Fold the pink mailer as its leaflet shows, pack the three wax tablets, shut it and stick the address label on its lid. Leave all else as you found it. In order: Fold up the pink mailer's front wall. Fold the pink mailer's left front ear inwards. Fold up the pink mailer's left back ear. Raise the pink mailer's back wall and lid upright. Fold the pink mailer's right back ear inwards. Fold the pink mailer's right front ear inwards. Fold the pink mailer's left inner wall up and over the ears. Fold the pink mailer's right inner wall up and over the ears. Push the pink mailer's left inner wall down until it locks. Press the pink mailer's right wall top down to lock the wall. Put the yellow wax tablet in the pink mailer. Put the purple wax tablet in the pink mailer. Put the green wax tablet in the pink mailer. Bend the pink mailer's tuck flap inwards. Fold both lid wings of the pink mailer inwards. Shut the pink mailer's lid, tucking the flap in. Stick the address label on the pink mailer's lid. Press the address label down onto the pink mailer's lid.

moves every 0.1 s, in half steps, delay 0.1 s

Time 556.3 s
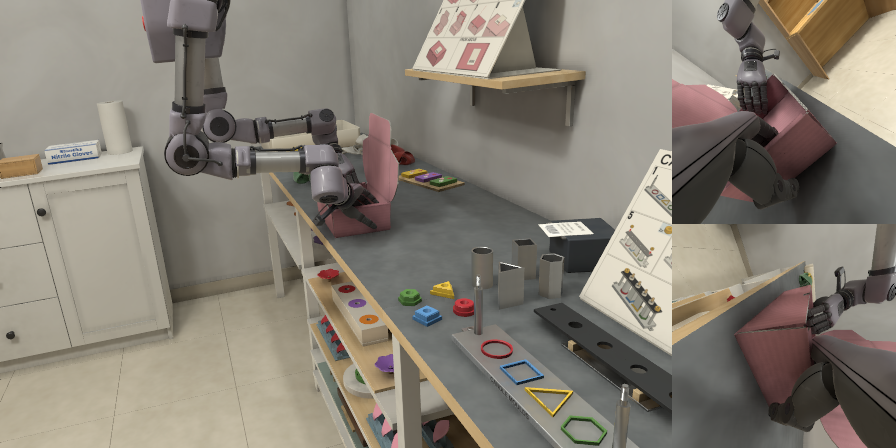C519 R511621598566573519479493598028t515526625i522569626m505568625r487569622l467570609e412557558 L493622652516599494479509597027t515474624i522431625m505432626r487432621l467431609e411559654

R499522501t501507499i500495499m500498500
R499522501t500501500i500498500m500499500r500499500l500499500
R497526500500500497500i500501500r500499500l500499500
R497530500499500493500t500505499i500498500m500498500
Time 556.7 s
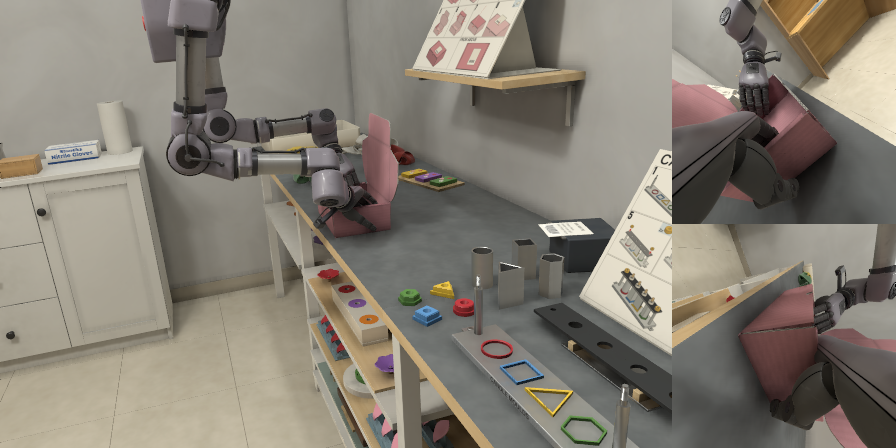C519 R511623598565573520480491598020t515530624i522565625m505567625r488565622l468566609e413558557 L494622652516599494479509597027t515474624i522431625m505432626r487432621l467431609e411559654

R497528497499498490500t500499500i500499500
R497526494497498489500t500499500
hold
Ri500499500 L499500499
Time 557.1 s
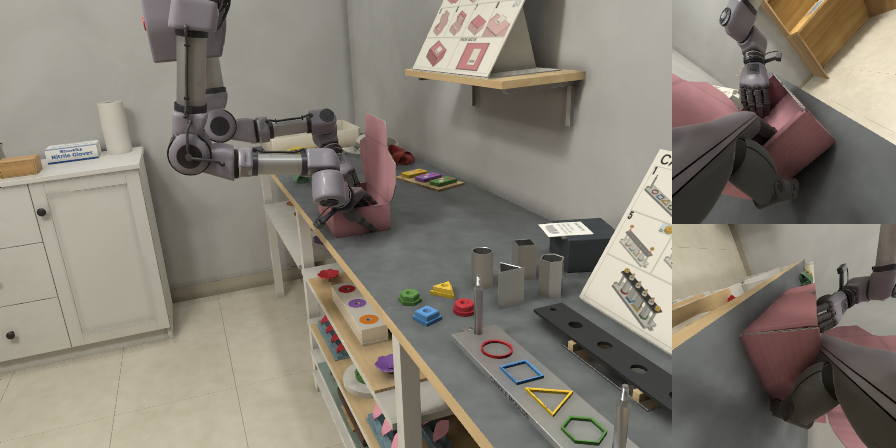C519 R512624598565574518481493598020t515530624i522565625m505565625r488565622l468566609e413557559 L494622652516599494479509597027t515474624i522431625m505432626r487432621l467431609e411559654

hold
hold
R497516494501496493500t500498500i500501500m500502500r500502500l500502500
R497504494503496494500t500495500i500505500m500505500r500505500l499505500
R496490496503496497500t500495500i501506500
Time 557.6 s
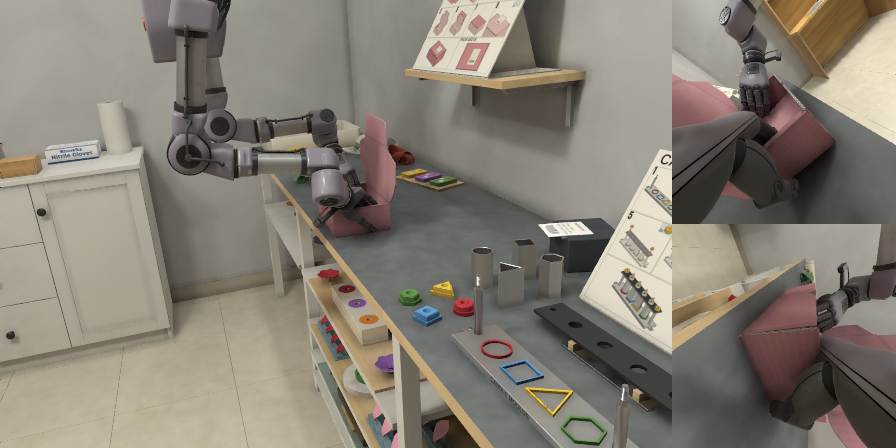C519 R512624598565574518481493598022t515529624i522566625m505565625r488565622l468566609e413558558 L494622652516599494479509597027t515474624i522431625m505432626r487432621l467431609e411560654

R496478496503496500500
R499480499i500501500
hold
hold
